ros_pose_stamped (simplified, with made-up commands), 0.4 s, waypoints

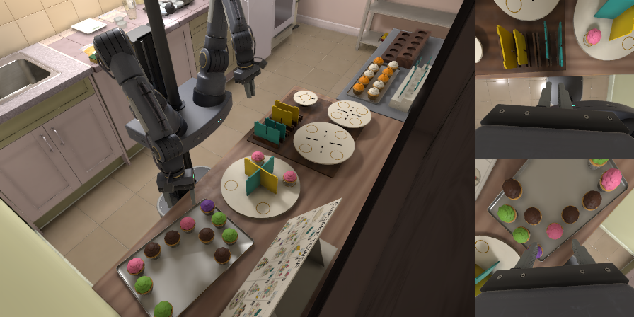R 396 -408 153, 12 -12 -99, -73 -68 0, 69. L 305 139 223, 18 -3 -98, -12 -99 0, 13. Base. Camera 920 -751 988, -42 53 -73, 81 58 -4
right_pose: {position: {x: 0.3958, y: -0.4079, z: 0.1532}, orientation: {x: 0.913, y: -0.399, z: 0.077, w: 0.033}}
right_gripper: {position: 0.0690}
left_pose: {position: {x: 0.3054, y: 0.1389, z: 0.2232}, orientation: {x: 0.994, y: -0.060, z: 0.091, w: 0.008}}
left_gripper: {position: 0.0130}
base: {forward: 0.0000, left: 0.0000, turn_left: 0.000}

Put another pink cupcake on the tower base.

right_pose: {position: {x: 0.3787, y: -0.5554, z: 0.1228}, orientation: {x: 0.900, y: -0.427, z: 0.077, w: 0.039}}
left_pose: {position: {x: 0.3053, y: 0.1387, z: 0.2233}, orientation: {x: 0.994, y: -0.060, z: 0.091, w: 0.007}}
base: {forward: -0.0001, left: 0.0000, turn_left: 0.000}
